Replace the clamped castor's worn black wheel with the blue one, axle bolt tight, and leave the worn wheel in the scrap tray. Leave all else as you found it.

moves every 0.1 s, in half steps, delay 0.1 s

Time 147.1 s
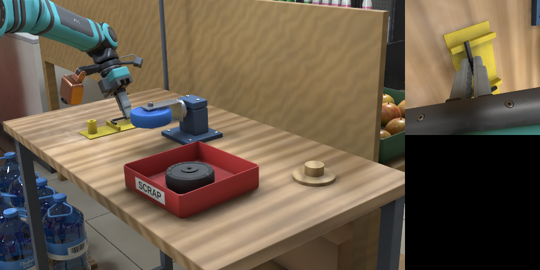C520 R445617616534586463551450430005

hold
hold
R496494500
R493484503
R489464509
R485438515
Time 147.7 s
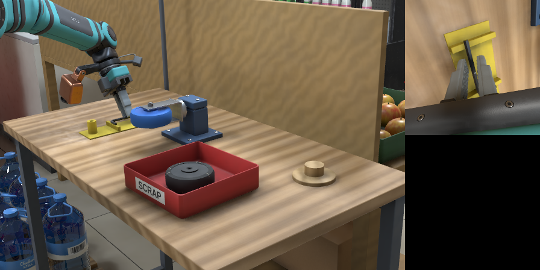C520 R444616617534586463552450430014

R481410517500500500540
R481386517500500500540
R484378513500500500540
R487382510500502500540
R489400509500502500540
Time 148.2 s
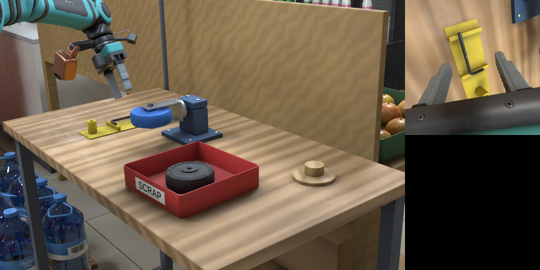C520 R441598620534587463552450430072

R492426506499500498527
R494452502
R496472500
R497486499500500500500
hold
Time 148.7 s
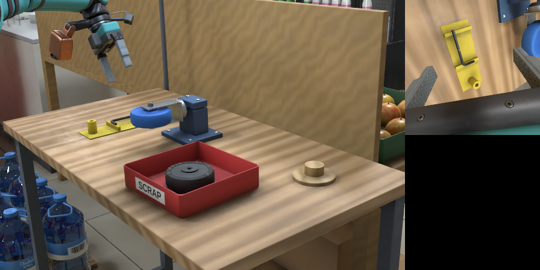C520 R440586621534586463551450430110

R499496498
hold
hold
hold
hold
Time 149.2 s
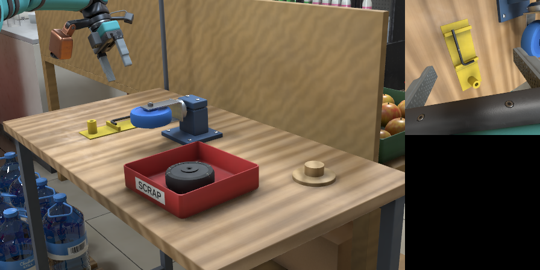C520 R440586622534586463551450430110

hold
hold
hold
hold
hold
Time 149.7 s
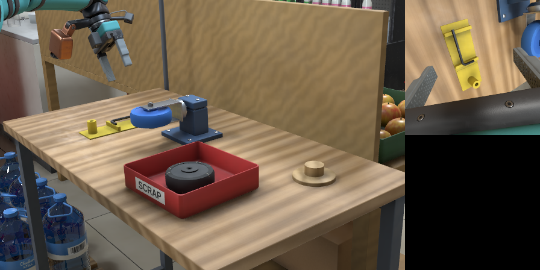C520 R440586622534586463551450430110

done
